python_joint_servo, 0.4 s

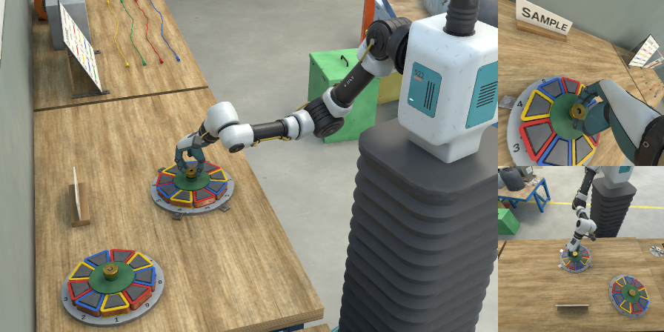R joints 6 30 95 -3 -83 62, 436 -486 71, 0 1 -100, 49 -87 0, 28, tips 14 24 124, 24 67 125, 6 66 125, -10 43 56, -22 42 51. Torso joints 444. Base. Camera 1057 852 1093, -43 -70 -57, -85 52 0
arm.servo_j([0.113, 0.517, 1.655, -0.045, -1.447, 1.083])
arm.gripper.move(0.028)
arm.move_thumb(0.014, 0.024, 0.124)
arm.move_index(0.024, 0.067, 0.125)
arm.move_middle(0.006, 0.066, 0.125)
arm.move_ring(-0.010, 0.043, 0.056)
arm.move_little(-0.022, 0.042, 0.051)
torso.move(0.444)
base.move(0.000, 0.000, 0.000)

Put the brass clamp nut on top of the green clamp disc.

arm.servo_j([0.418, 0.342, 1.286, -0.332, -1.824, 1.661])
arm.gripper.move(0.013)
arm.move_thumb(0.018, 0.043, 0.119)
arm.move_index(0.023, 0.057, 0.123)
arm.move_middle(0.006, 0.057, 0.122)
arm.move_ring(-0.011, 0.043, 0.056)
arm.move_little(-0.021, 0.041, 0.051)
